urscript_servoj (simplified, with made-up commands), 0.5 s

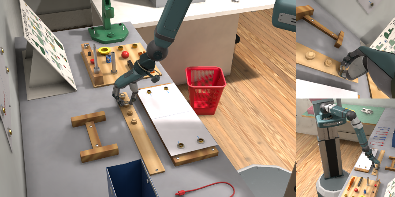R joints -36 84 75 -16 0, 550 376 8, 0 0 -100, 81 59 0, 18, tips 15 30 124, 24 63 125, 6 63 125. Torso joints 873. Base. Camera -135 1216 811, 46 -66 -59, -82 -57 0
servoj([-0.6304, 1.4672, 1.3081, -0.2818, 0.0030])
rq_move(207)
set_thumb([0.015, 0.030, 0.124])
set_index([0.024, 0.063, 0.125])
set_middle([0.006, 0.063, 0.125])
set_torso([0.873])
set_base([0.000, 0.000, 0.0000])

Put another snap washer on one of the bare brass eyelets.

servoj([-0.6288, 1.4211, 1.3566, -0.2845, 0.0017])
rq_move(245)
set_thumb([0.016, 0.036, 0.123])
set_index([0.023, 0.060, 0.125])
set_middle([0.006, 0.061, 0.125])
set_base([0.000, 0.000, -0.0001])
